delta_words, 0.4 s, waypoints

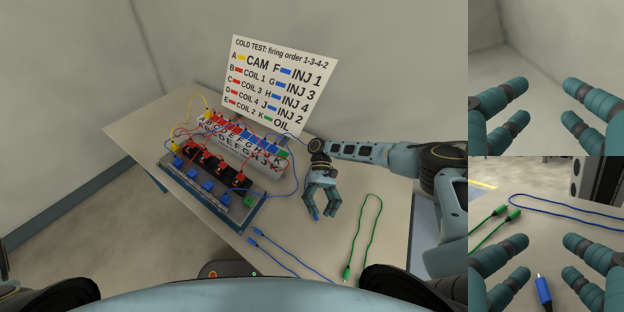R 287 516 171, -14 36 -92, -99 0 15, 30, tips 19 -23 131, 19 23 131, -19 23 131, -19 -23 131. L -425 -52 354, 11 -75 65, 47 62 63, 30, tips 19 23 131, 19 -24 131, -19 -24 131, -19 23 131. Base. Head -2 52. Camera 1399, 0 79 61, 100 0 0

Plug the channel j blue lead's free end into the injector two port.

R right 1 down 19 away 4 tipaway 0 close 23t500513496i500481494m500480493r500521493 L right 0 open 1t500501500i500500500m500500500r500500500 B500500500 E500500
